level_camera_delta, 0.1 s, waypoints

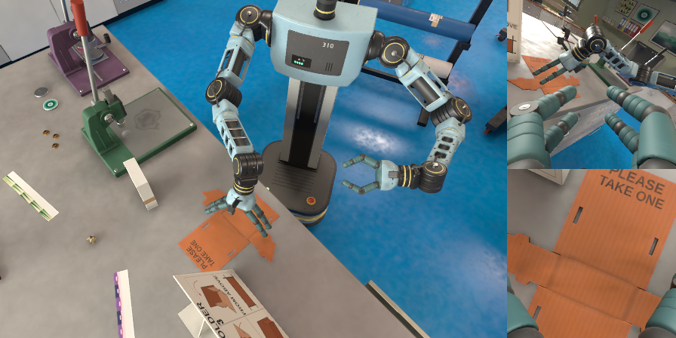R -44 1024 474, -15 93 -34, -92 0 40, 112, tips 19 -95 112, 19 94 113, -19 94 113, -19 -94 113. L 268 859 546, -98 15 13, 4 -51 86, 33, tips 19 25 131, 19 -25 131, -19 -25 131, -19 25 131. Base. Camera 1060, 0 84 55, 100 -1 0

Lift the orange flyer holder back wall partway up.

R499524500t500500501i500500499m500500499r500500499 L499517502510492505501t500500500i500500500m500500500r500500500 B500500500
